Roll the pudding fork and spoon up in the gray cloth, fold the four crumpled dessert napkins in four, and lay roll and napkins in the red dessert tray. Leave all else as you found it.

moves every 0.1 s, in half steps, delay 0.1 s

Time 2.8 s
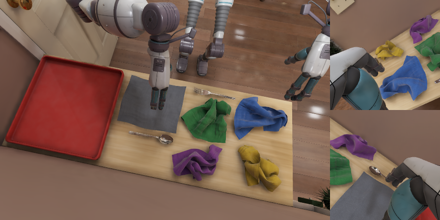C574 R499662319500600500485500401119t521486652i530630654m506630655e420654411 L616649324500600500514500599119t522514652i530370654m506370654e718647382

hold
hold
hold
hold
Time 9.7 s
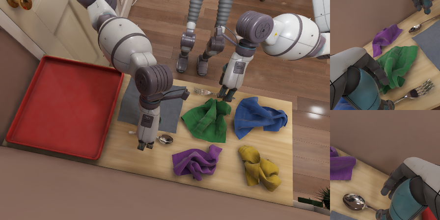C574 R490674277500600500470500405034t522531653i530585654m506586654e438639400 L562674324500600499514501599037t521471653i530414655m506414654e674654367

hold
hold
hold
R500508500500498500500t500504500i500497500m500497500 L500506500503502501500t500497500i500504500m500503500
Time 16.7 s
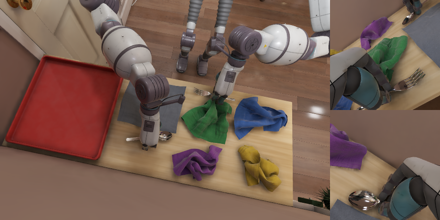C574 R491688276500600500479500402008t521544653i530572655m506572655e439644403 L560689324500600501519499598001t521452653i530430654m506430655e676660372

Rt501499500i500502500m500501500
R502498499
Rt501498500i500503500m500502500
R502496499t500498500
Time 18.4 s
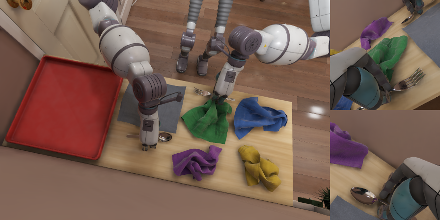C574 R490688277500600500484500401016t521539653i530576655m506577655e437643403 L560689324500600501519499598001t521452653i530430654m506429655e676660372

Rt500502500i500498500m500498500
Rt500505500i500495500m500495500
Rm500495500
Rt500504500i500495500m500495500
Rt500504500i500495500m500494500
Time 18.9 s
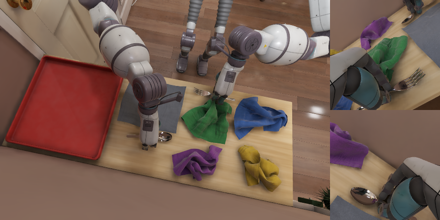C574 R490688277500600500484500401008t521544653i530572655m506572655e437643403 L560689324500600501519499598001t521452653i530430654m506429655e676660372

Rt500504500i500495500
Rt500499500i500494500m500499500
Rt500503499i499499499m500499499
Rt501507497i499497498m501498498
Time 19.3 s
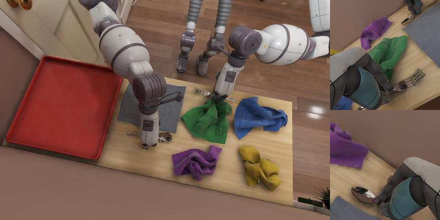C574 R490688277500600500484500401004t521544654i530567655m505569655e437643403 L560689324500600501519499598001t521452653i530430654m506429655e676660372

Rt501509497
Ri500496499m500497499
hold
Rt500506499i500495498
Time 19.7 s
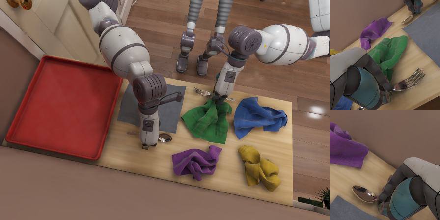C574 R490688277500600500484500401001t522546652i530568655m506569655e437643403 L560689324500600501519499598001t521452653i530430654m506429655e676660372

hold
hold
hold
hold
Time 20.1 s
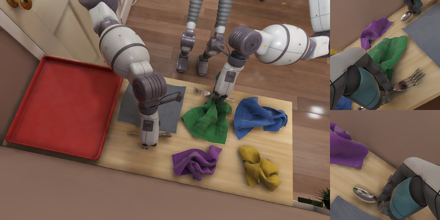C574 R490688277500600500484500401000t522548653i530566654m505567654e437643403 L560689324500600501519499598001t521452653i530430654m506429655e676660372

hold
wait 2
R500494500 L500496500
R500488500 L500490500
R500480500 L500484500
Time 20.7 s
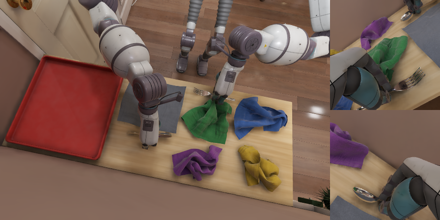C574 R490687277500600500484500401000t522548653i530566654m505567654e437643403 L560688324500600501519499598000t521450653i530431654m506430654e675660371

R500480500 L500484500
R500478500 L500482500t501496499
R500482500 L500482500i500503499
R499486503 L500486500t501495499i500504499m500501500
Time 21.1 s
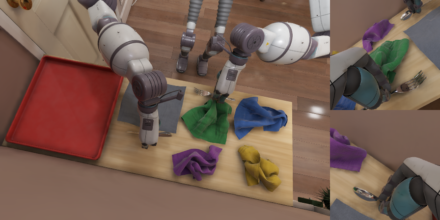C574 R490683277500600500484500401000t522548653i530566654m505567654e437642403 L560685324500600501519499598000t521447652i530432654m506432654e675659371

Lt501494498m500501499
R501498502 Lt501493498i500505498m500502499
Lt501492497i500506498
R501500502 Lt501493498
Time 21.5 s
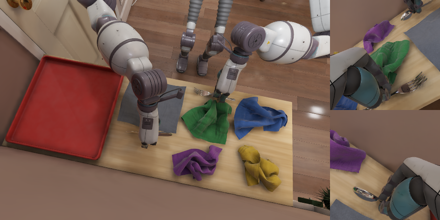C574 R490682277500600500484500401000t522548653i530566654m505567654e436641403 L560683324500600501519499598000t521446652i530432654m506433653e675658370

R500498511498500501500 Lt501501499i500500499m500497500
R501494521496502501500 Lt500512501i500492500m500491501
R503492531494502500500 Lt500518501i500488500m500488501
R504492535494502500500 Li500490501
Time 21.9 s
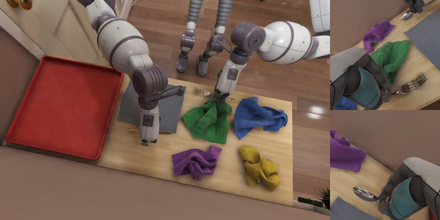C574 R490681280499600498483498401000t522548653i530566654m505567654e435641404 L560683324500600501519499598002t521451652i530429654m506428653e675658370

R505492537494502500500 Lt500509501m500495501
R506490538494502500500
R506492540494502502500
R504492541494502502500
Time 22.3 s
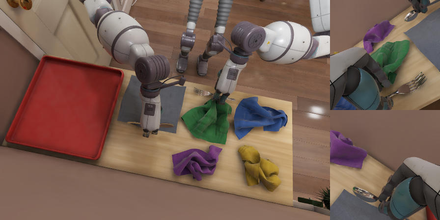C574 R492680287499600493482493402000t522548653i530566654m505567654e431642411 L560683324500600501519499598022t521464653i530421655m506421655e675658370

R504494541494502500500
R505498543492502501500
R505502543492502501500 L500502500
R507504542494502500500 L500504500
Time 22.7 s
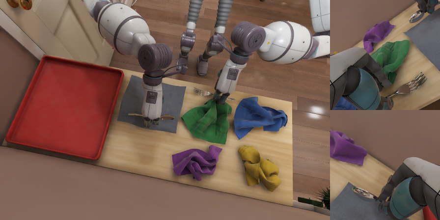C574 R492678295497599487481487403000t522548653i530566654m505567654e427642417 L560683324500600501519499598023t521464653i530421655m506421655e675658370

R505506543494502502500 L500506500
R506508545492500503500 L498508501
R507514549492500503500t499504498m501498499 L498510501
R507514549492502501500 L498510501500498500500
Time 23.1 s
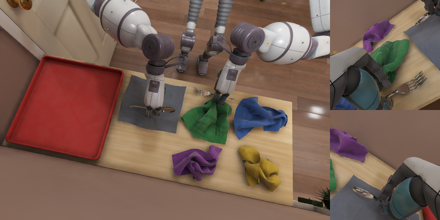C574 R493680304496598482480482404000t522548653i530566654m505567654e423643424 L560685324500600501519499598023t521464653i530421655m506421655e675659370

R506514547492502501500 L497510499
R505514543492502501500 L497512499
R506514538494500502500 L498512501498500501500
R509512531494500502500e490496521 L500510500
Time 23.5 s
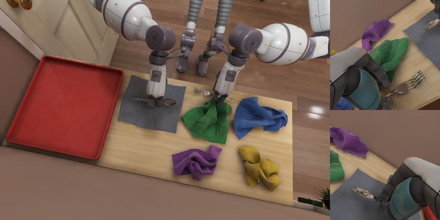C574 R495683313495597476479476405000t521548652i530566654m506567654e420644432 L559687324500600501518499598023t521464653i530421655m506421655e674660371

R515504518e483458494 L500506500
R515502512498498501500e474420475
R500502511498500501500e469398473 L500504500
R488508513500502500500e475414484
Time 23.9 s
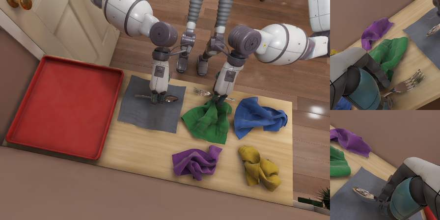C574 R497684317494596473480472406000t521548652i530566654m506567654e417637432 L559688324500600500518500598023t521464653i530421655m506421655e675660372

Re486450492
R495500504 L498498501
hold
hold
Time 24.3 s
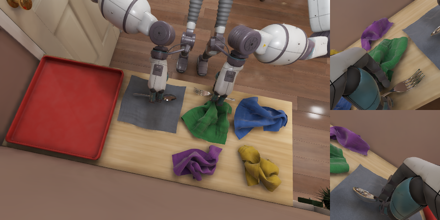C574 R495684318494596473479472406000t521548652i530566654m506567654e414625430 L559688324500600500518500598023t521464653i530421655m506421655e675661372

hold
hold
R506502500e496468484
R507506502e496432467
R501506502e496416465
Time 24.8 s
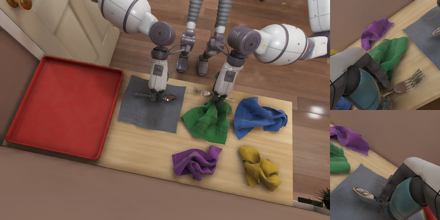C574 R496685318494596473479472406000t521548652i530566654m506567654e414623429 L559688324500600500518500598023t521464653i530421655m506421655e675661372

R499508503501502497500e500412464
R499506503e506410459
R496504501502502499500t500503500i500498500e509412461
R494502502t500501500i500499500m500499500e508444476
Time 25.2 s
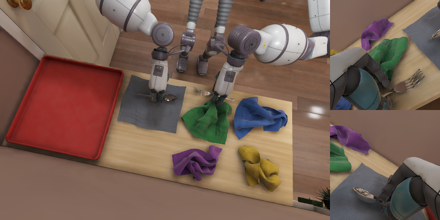C574 R496686319494596473478472407000t521548652i530566654m506567654e414606421 L559688324500600500518500598023t521464653i530421655m506421655e675661372

Rt500499500i500501500m500501500
hold
Ri500501500m500502500
Rt500499500i500501500
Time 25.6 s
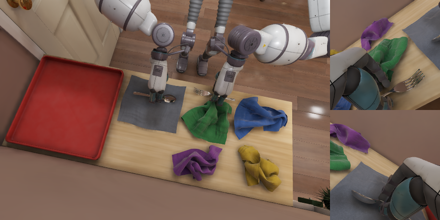C574 R495687319494596473478473406001t521546652i530567654m506568654e415599418 L559688324500600500518500598023t521464653i530421655m506421655e675661372

Rt500498500i500502500m500502500
hold
Ri500502500
hold
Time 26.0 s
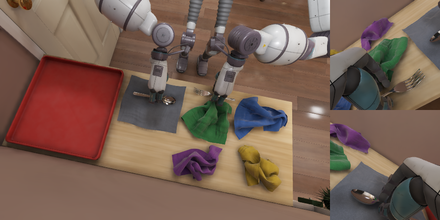C574 R495687319494596474478473406005t521544652i530569654m506570654e415599418 L559688324500600500518500598023t521464653i530421655m506421655e675661372

Rt500498500i500503500m500503500
Rt500496500i500506500m500506500
hold
Rt501497501i500504501
